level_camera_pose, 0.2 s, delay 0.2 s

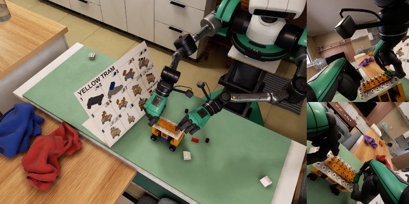R 11 903 617, -8 99 9, -53 3 -85, 16, tips 18 25 107, 17 67 109, 6 45 62, -10 43 55, -22 42 50. L 103 873 552, -65 73 -22, 46 61 65, 0, tips 21 -44 80, 17 -48 124, 6 -44 74, -10 -40 66, -22 -39 59. Base. Camera 1017, 0 78 62, 100 0 0
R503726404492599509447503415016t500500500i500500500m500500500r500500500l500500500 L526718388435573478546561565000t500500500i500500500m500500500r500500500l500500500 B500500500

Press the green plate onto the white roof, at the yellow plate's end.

R504726404492599509448503415000t501510496i502490495m500499501 Lt501500500
